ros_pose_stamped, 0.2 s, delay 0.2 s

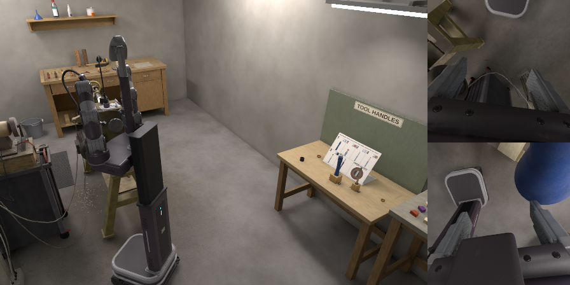R 265 -407 499, 0 0 -100, 0 -100 0, 94. L 283 -44 525, 0 0 -100, 0 100 0, 94. Base. Camera -1105 1359 1524, 30 -82 -49, -94 -35 0
right_pose: {position: {x: 0.2652, y: -0.4069, z: 0.4989}, orientation: {x: -1.000, y: 0.000, z: 0.001, w: 0.000}}
right_gripper: {position: 0.0940}
left_pose: {position: {x: 0.2835, y: -0.0435, z: 0.5246}, orientation: {x: 0.000, y: -1.000, z: 0.000, w: 0.000}}
left_gripper: {position: 0.0940}
base: {forward: 0.0000, left: 0.0000, turn_left: 0.000}

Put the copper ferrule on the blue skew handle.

right_pose: {position: {x: 0.2653, y: -0.4076, z: 0.4987}, orientation: {x: -1.000, y: 0.000, z: 0.000, w: 0.000}}
left_pose: {position: {x: 0.2836, y: -0.0442, z: 0.5245}, orientation: {x: 0.000, y: -1.000, z: 0.000, w: 0.000}}
base: {forward: -0.0069, left: -0.0056, turn_left: -0.011}
